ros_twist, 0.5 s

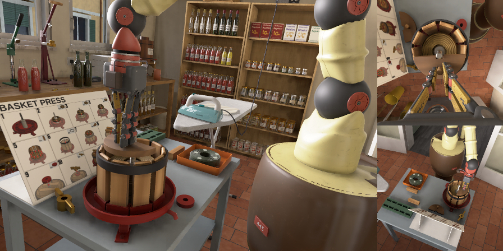R 577 -134 237, 0 0 -100, -68 73 0, 16. Base. Camera 644 467 460, -36 -89 -29, -93 34 11

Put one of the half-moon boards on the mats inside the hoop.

twist: {linear: {x: -0.001, y: -0.001, z: -0.023}, angular: {x: 0.00, y: 0.00, z: 0.00}}
gripper: {position: 0.000}
cmd_vel: {linear: {x: 0.000, y: 0.000}, angular: {z: 0.000}}
